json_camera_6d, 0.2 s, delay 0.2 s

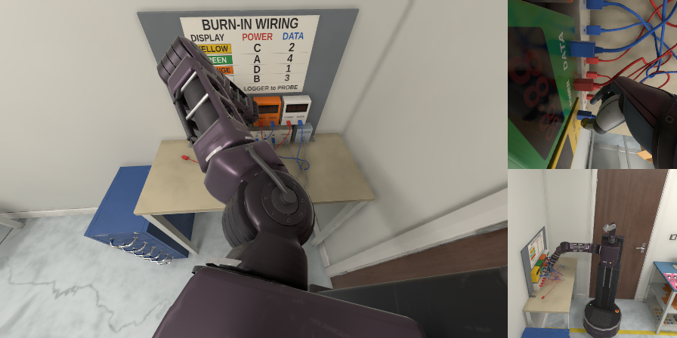R -139 -182 729, -80 -32 50, 12 74 66, 17, tips 11 20 104, 12 63 105, 6 37 57, -9 35 51, -18 34 46. Base. Head -78 52. Camera 609, 0 -61 -79
{"arm": {"position": [-0.139, -0.182, 0.729], "rotation": [0.583, -0.587, 0.561, 0.117, 0.744, 0.657], "gripper": 0.017, "thumb": [0.011, 0.020, 0.104], "index": [0.012, 0.063, 0.105], "middle": [0.006, 0.037, 0.057], "ring": [-0.009, 0.035, 0.051], "little": [-0.018, 0.034, 0.046]}, "base": [0.000, 0.000, 0.000], "head": [-1.360, 0.909]}

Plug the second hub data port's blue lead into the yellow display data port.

{"arm": {"position": [-0.140, -0.181, 0.721], "rotation": [0.536, -0.740, 0.406, 0.399, 0.646, 0.650], "gripper": 0.016, "thumb": [0.012, 0.020, 0.104], "index": [0.013, 0.058, 0.106], "middle": [0.005, 0.037, 0.062], "ring": [-0.009, 0.033, 0.054], "little": [-0.018, 0.033, 0.048]}, "base": [0.000, 0.000, 0.000], "head": [-1.360, 0.909]}
